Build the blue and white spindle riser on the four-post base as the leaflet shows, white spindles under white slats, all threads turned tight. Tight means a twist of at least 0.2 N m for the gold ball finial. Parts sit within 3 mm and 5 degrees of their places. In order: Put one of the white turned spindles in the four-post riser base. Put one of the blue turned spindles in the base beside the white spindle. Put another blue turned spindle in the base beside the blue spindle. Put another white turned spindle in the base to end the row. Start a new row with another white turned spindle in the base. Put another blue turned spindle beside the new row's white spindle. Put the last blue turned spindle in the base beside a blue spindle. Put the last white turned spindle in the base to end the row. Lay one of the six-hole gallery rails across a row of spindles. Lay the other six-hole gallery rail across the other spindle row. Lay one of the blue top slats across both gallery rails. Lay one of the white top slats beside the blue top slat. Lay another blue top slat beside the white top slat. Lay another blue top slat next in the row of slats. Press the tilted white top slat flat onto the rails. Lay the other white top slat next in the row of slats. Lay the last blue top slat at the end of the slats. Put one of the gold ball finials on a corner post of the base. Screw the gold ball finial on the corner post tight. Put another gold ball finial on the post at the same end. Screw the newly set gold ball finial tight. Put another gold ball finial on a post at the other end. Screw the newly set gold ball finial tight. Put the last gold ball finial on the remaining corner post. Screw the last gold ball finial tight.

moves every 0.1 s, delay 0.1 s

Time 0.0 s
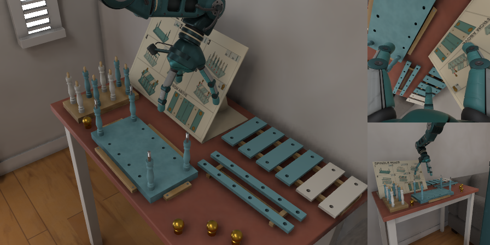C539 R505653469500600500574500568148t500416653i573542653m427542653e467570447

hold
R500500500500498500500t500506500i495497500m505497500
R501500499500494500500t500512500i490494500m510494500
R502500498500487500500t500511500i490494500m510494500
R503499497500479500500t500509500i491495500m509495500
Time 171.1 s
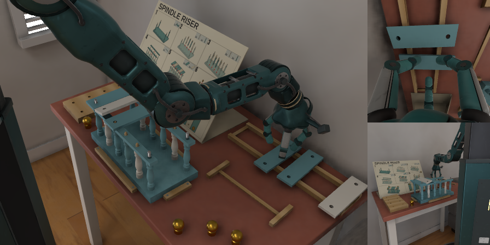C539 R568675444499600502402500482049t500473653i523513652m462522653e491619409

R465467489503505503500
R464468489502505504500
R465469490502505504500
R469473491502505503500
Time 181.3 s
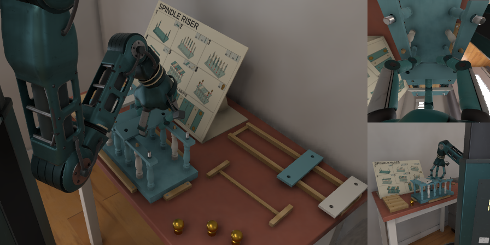C539 R483658443486598516402488486051t500473653i524514654m460523652e447632380

hold
hold
hold
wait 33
Rt500495500i502501499m498501500
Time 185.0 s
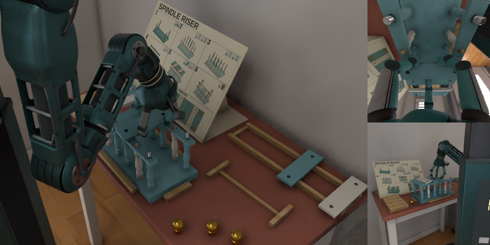C539 R483658443486598516402488486051t500473653i524514654m460523652e447631380

Rt500496499m496502500
Ri502501499m495503500
Rt500498500i502501499m497502500
Rt500500501i501500500m499500500
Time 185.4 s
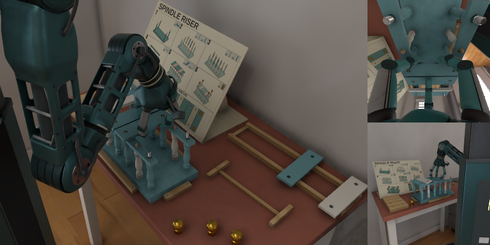C539 R483658443486598516402488486059t500468652i526515652m455526653e447631380

Rt500501500m501499500
Rt500502500i499500500
Rt500502500
hold
Rt500501500
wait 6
R501499499
R501498498
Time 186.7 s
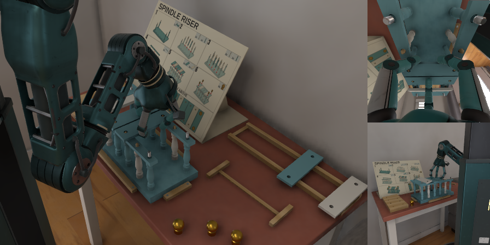C539 R483658443486598516402488486056t500471653i526515652m456525653e447632380

R501498498
R501498498
hold
hold
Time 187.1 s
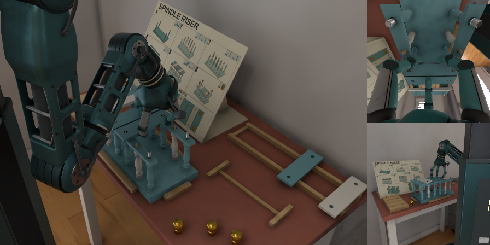C539 R484657442486598516402488486056t500471653i526515652m456525653e447631380

R501500500
hold
R500499500
R500495500e500495500
R500487500e500487500
R500481500e500481500
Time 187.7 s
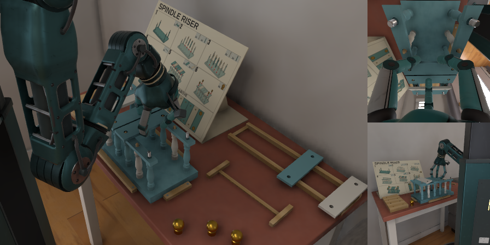C539 R484655442486598516402488486056t500471653i526515652m456525653e447629380

R500480500e500479500
R500485500e500483499
R500493500
hold
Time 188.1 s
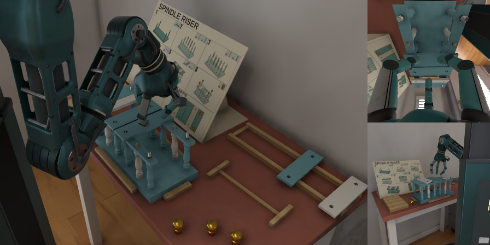C539 R484648442486598516402488486056t500471653i526515652m456525653e447622380

hold
R494500508
R486501518
R477501528
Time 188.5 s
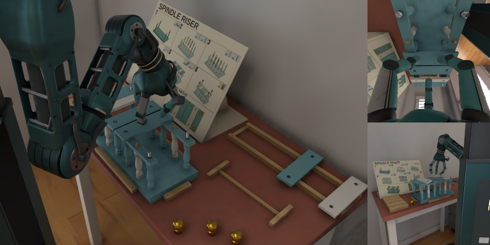C539 R482648444486598516402488486056t500471653i526515652m456525653e448623381

R471501535
R468501539500500500500
R468501540
R468501539
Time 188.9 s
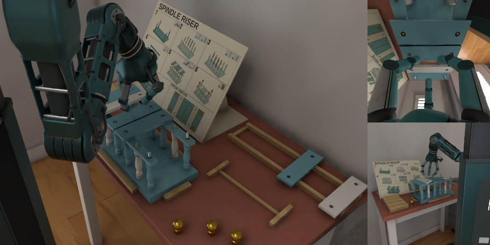C539 R468649462486598516402489486056t500471653i526515652m456525653e452623393

R470502536
R477507527
R486511517
R493511508
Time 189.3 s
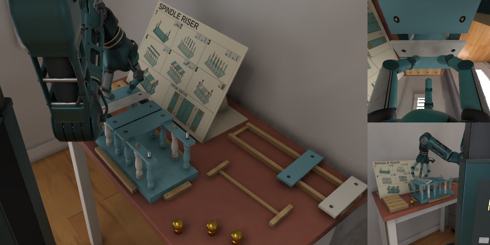C539 R458652474486598515402488486056t500471653i526515652m456525653e451622403

R498508502
R500504500
R500501500500500500500
R500500500
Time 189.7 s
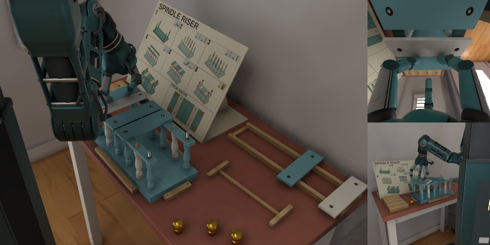C539 R457654474486598516402488486056t500471653i526515652m456525653e451622402

hold
hold
R502500498
R503500497
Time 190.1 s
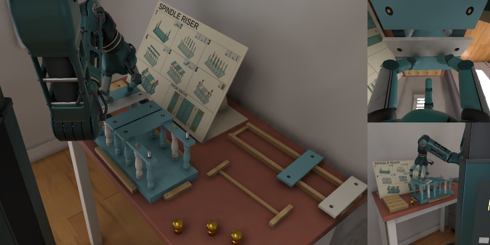C539 R457654474486598516402488486056t500471653i526515652m456525653e451622402

R503500496
R503501495
R503501495
R502500497
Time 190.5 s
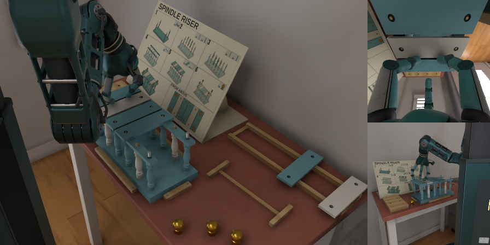C539 R459654472486598516402488486056t500471653i526515652m456525653e451622400

R502500497
R502500497
R502500497
R501500497
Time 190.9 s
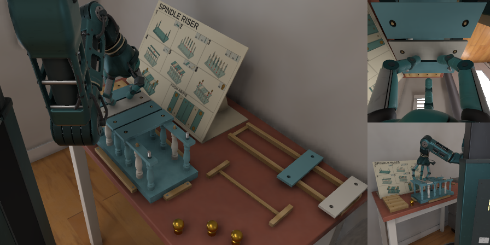C539 R459654471486598516402488486056t500471653i526515652m456525653e451622399

R501500497
R502500498
R502500498
hold
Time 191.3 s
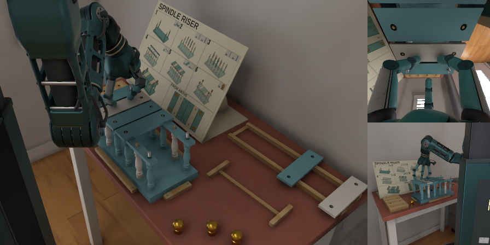C539 R460655470486598516402488486056t500471653i526515652m456525653e452623398

hold
hold
R502496498t500489500i509505500m509495500
R504493496500501500500
R511491491499504500500t500491500i508505500m507496500
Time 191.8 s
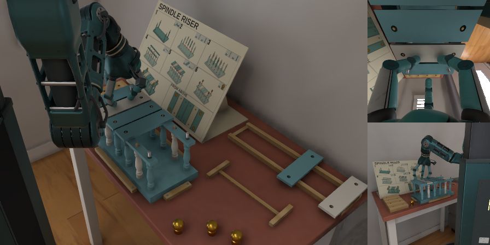C539 R461653470486598516402488486060t500466653i529517652m460523653e452623398

R519491485499506499500
R528492478499508499500
R535494471498510499500
R540497468498511499500
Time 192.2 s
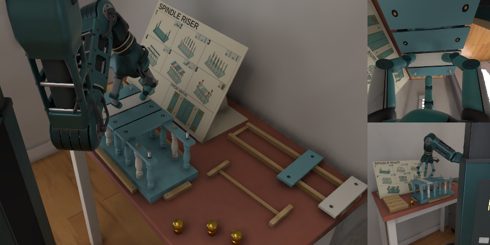C539 R470650462488598516401489496064t500460653i535520652m464521653e453623394

R542499466498512498500
R543500466498513498500
R543500466498513498500
R543500466498512499500
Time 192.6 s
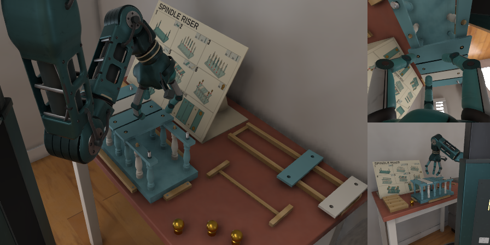C539 R489649447492599515402490514064t500460653i535520652m465520653e452623389

R543501466497512499500
R544501465497513498500
R544501466497513498500
R542502468497512499500
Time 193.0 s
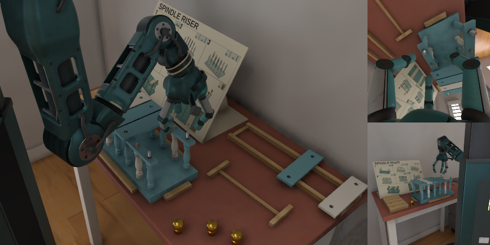C539 R507650433496599513406492533064t500460653i535520652m465520653e454623390

R539504470498511499500
R532507475498509499500
R524509482498507499500
R514509490
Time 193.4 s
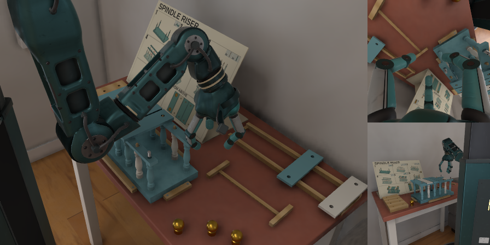C539 R522652421498599511412493547064t500460653i535520652m465520653e458623392

R507507495499502499500
R502505498
hold
hold
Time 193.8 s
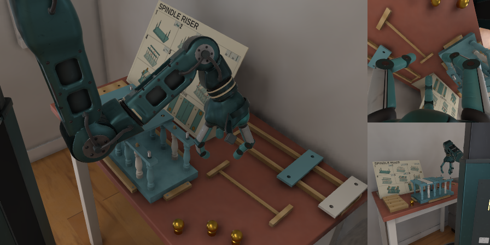C539 R525655418499599510413494549064t500460653i535520652m465520653e458623392

hold
B501500505
B504500518
R500500501 B509500536
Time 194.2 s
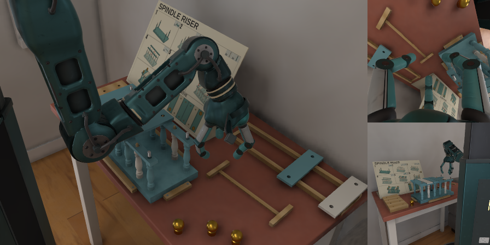C539 R525654420499599510412494547064t500460653i535520652m465520653e459623392

B513501551
B515501561
R501500502 B516501564
B515501559
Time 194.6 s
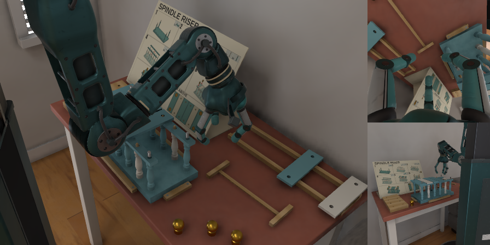C539 R525655434497599510406494534064t500460653i535520652m465520653e462623396

B512501548
R499500499 B508500531
B503500513
R500500498
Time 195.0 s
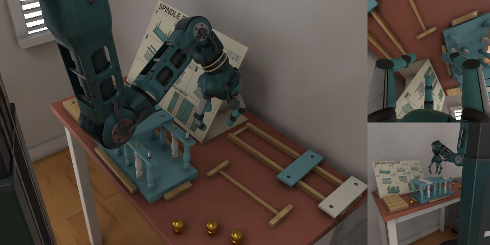C539 R523655447496599509403494522064t500460653i535520652m465520653e466623401

hold
hold
hold
hold
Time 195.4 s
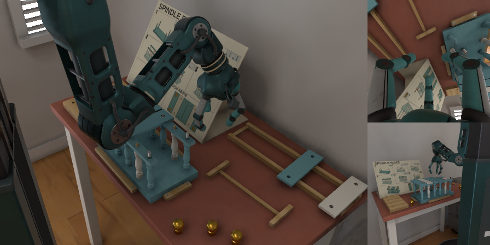C539 R523654446496599509403494522064t500460653i535520652m465520653e466623401

R505500498500501500500
R510500496500502500500
R519501492499505500500
R527502489499507500500
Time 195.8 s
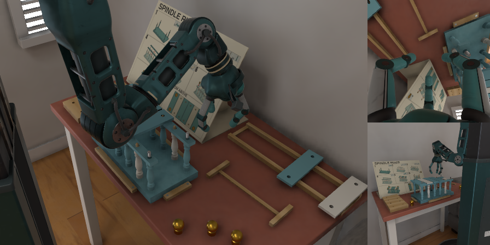C539 R527655444496600509404494526064t500460653i535520652m465520653e468623402

R537502486499509499500
R543502484498510499500
R545501482498511499500
R546501482498511499500
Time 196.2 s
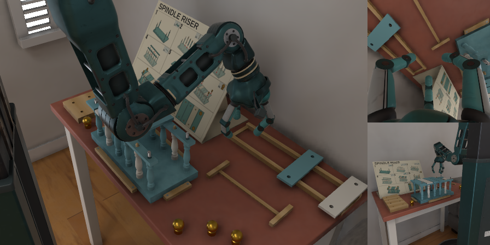C539 R545656437498600508408495540064t500460653i535520652m465520653e478621407

R546502482498511499500
R546502482498511499500
R545502482498511499500
R546501482498511499500
